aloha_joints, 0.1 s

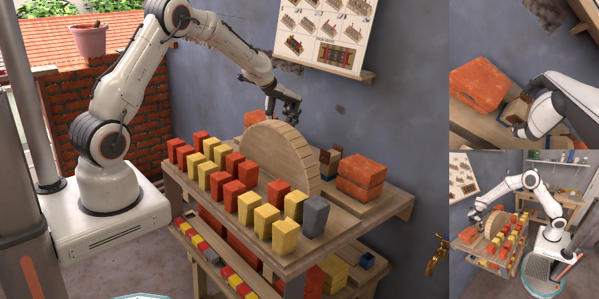R joints -10 36 88 -37 26 26, 785 101 132, 0 -12 -99, 100 1 0, 73, tips 21 19 177, 34 114 178, 9 113 178, -14 60 80, -31 59 72. Torso joints 538. Base. Camera -155 -823 709, 52 72 -46, 81 -58 -1
[-0.177, 0.625, 1.544, -0.652, 0.451, 0.458, 0.54, 0.021, 0.019, 0.177, 0.034, 0.114, 0.178, 0.009, 0.113, 0.178, -0.014, 0.060, 0.080, -0.031, 0.059, 0.072, 0.538, 0.000, 0.000, 0.000]

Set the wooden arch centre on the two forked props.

[-0.175, 0.582, 1.543, -0.617, 0.498, 0.390, 0.60, 0.021, 0.014, 0.177, 0.034, 0.118, 0.178, 0.009, 0.118, 0.178, -0.014, 0.057, 0.086, -0.030, 0.056, 0.078, 0.538, 0.000, 0.000, 0.000]
